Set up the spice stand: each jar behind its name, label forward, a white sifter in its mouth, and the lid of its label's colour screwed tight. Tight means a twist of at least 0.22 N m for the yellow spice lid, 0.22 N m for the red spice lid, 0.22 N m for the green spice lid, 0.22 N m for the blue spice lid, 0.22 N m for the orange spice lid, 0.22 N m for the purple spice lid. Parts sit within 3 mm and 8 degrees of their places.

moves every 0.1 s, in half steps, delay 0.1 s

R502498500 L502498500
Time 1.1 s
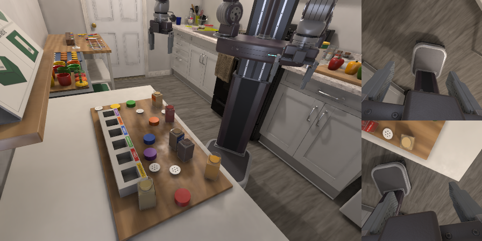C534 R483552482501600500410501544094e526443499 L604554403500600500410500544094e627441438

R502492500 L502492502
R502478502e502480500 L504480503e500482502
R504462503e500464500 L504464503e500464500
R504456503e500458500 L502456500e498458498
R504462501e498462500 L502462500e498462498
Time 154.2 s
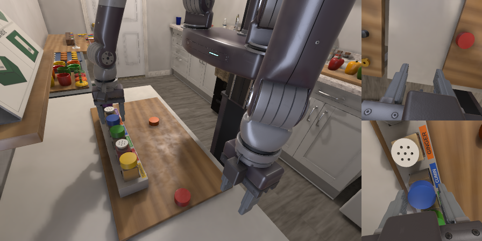C534 R449594387501600500583499555057e471475411 L539582306500600500453500588047e543456321

R502498502500382500500
R500498502500382500500
R500500502500386500500
R501500504500396500500
R501498504500408500500
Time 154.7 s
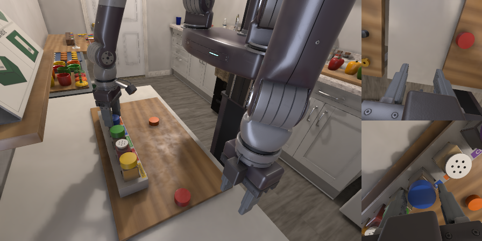C534 R449594387501600501489499599057e471475411 L539582306500600500453500588047e543456321

R500498502500430500500
R500498502500454500480
R502498502500476500500
R502498502500492500500
hold
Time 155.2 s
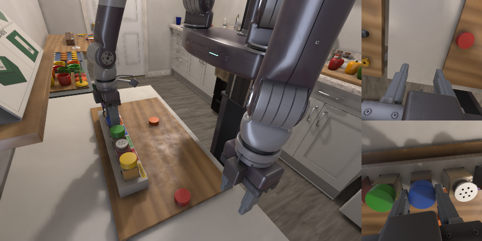C534 R449594387501600501444500583046e471475411 L539582306500600500453500588047e543456321

R502498502500508500500
R502500502500542500500
R502500502500582500500
R502500502498606500500
R500500502498614500500
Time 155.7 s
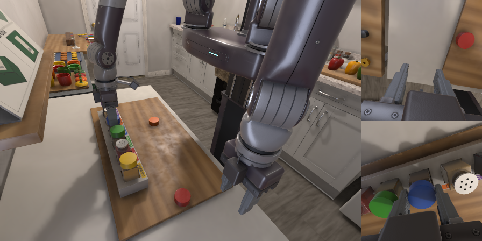C534 R449594387500600501483499599046e471475411 L539582306500600500453500588047e543456321

R500500502498618500500
R502500502498618500500
R502500502500618502500
R502500502500616502500
R500500502498618500500
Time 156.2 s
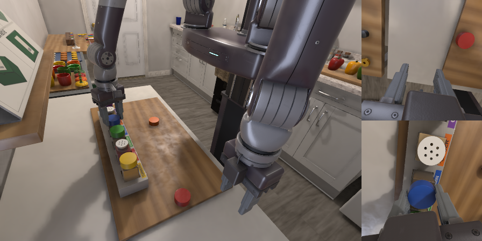C534 R449594387501600501580499559046e471475411 L539582306500600500453500588047e543456321

R500502502498616500500
R500500502500604500500
R502500502500590502500
R502500502500574502500
R501500504500558500500
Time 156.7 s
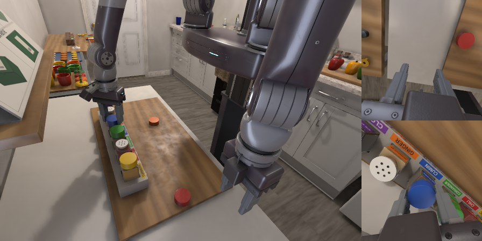C534 R449594386500600500595500469047e471475411 L539582306500600500453500588047e543456321

R501500504500534500500
R502500502500512500500
hold
hold
R502500502500502500513
hold
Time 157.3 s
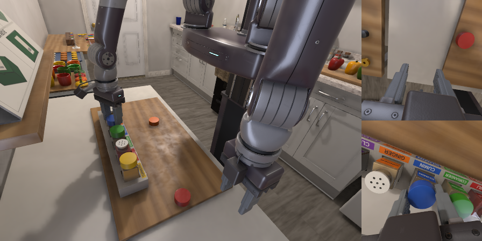C534 R449594387500600500587500450046e471475411 L539582306500600500453500588047e543456321

hold
hold
hold
hold
R500482502500500500504
R501468504500498500500
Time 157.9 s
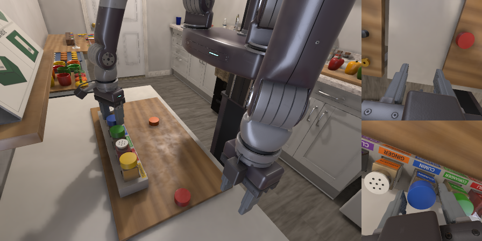C534 R449593387500600501586500450062e471474411 L539582306500600500453500588047e543456321

R509464509500488500500
R516470516500472500500
R530482532500440500500
R544494547500412500500
R553500554500398500500
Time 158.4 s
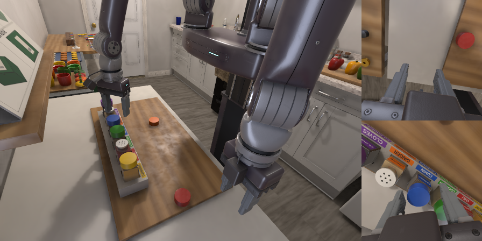C534 R455587393500600500600500490063e474466414 L539582306500600500453500588047e543456321

R558506559500392498500
R567526566500396498500e504502501 Le500500502
R574552575502404500500e495528489 Le499502504
R578574580500422500500e494558485
R578582578500440500500e494580485
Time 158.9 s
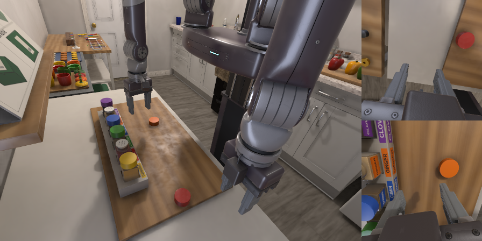C534 R473598411500600500568500573063e475470414 L539582306500600500453500588047e543456321

R557562557500462500500e496566487
R532534533500480500500e501540496 Le500500498
R514514514500492500500
hold
hold
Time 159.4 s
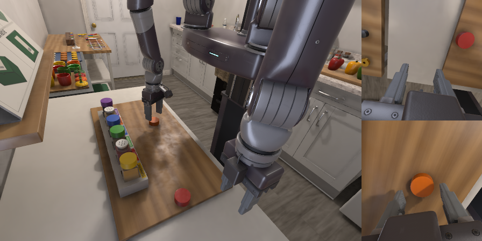C534 R482607419500600500553499585063e475480412 L539582306500600500453500588047e543456321

hold
R499512504
R499528504
R499534504
R500532502
R502520502
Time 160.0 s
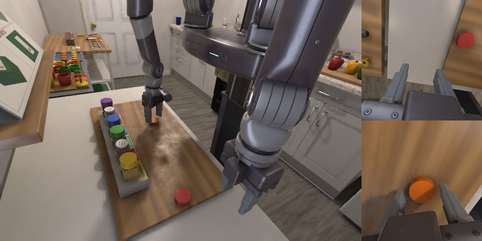C534 R482613420500600501553499585063e474487412 L539582306500600500453500588047e543456321

R502508502
hold
R500500502
R500500502500500500478
hold
